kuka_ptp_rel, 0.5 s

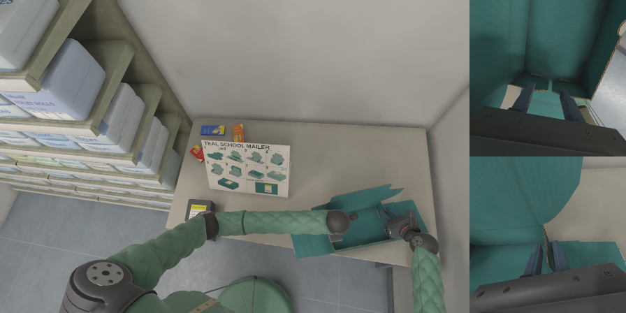R joints 12 40 -26 86 81 -43 -55, 773 -328 64, 50 61 -61, 78 -63 0, 21. L joints 27 7 -61 94 25 -101 11, 586 -155 83, 3 3 -100, -78 -62 -4, 51. Torso joints 938. Base. Camera 324 -118 1325, 27 36 -89, 50 -84 -19

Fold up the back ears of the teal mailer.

R: PTP_REL {A1 2.46, A2 2.80, A3 -5.84, A4 5.05, A5 -23.50, A6 -9.30, A7 29.88}
R: GRIP(36.1)
L: PTP_REL {A1 -0.04, A2 0.09, A3 0.01, A4 -0.22, A5 -0.02, A6 0.34, A7 -0.14}
L: GRIP(47.1)
